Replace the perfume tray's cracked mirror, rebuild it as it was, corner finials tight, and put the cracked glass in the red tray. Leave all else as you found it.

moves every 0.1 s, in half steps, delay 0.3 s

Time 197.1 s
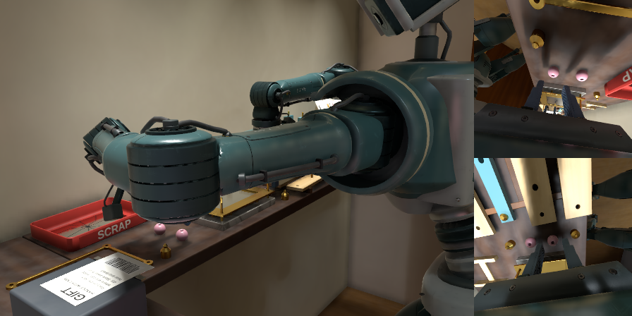C513 R521581508500600500585500447036e575522560 L475576448539583540428500569036e484528360

L471516513469500534500e475480561
L487518506484500518500
hold
hold
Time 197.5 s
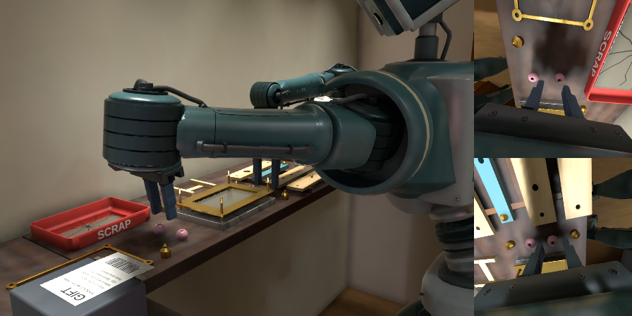C513 R521581508500600500585500447036e575522560 L466578453505600505428500570036e475521377

L500500500
hold
hold
R500510500 L500510500
R502518502 L500520500
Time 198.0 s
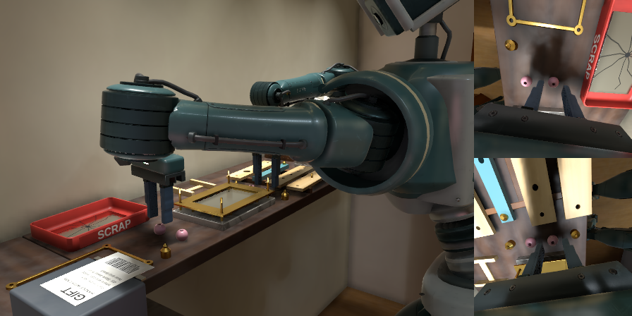C513 R521581508500600500585500447036e575522560 L465580453500600500428500570036e475520379

R502524502 L500524500
R502524502 L500524500
R500522500 L500522500
R500518500 L500518500
R500510500 L500510500
